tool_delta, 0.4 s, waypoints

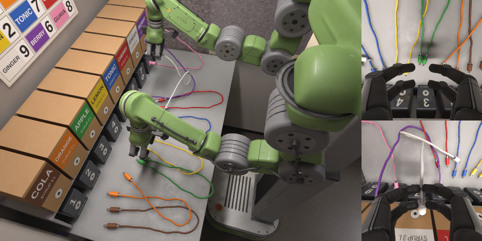R -134 646 787, -12 99 2, -16 0 -99, 0, tips 18 -8 130, 18 8 130, -18 14 130, -18 -14 130. L -161 724 381, -10 99 3, -27 1 -96, 24, tips 18 20 131, 18 -20 131, -18 -20 131, -18 20 131. Base. Camera 1721, -3 83 56, 100 4 0

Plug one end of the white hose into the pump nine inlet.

R524407486502501507500t500518486i500473478m500473480r500528479 L500499500500500500499t500500500i500500500m500500500r500500499 B500500500
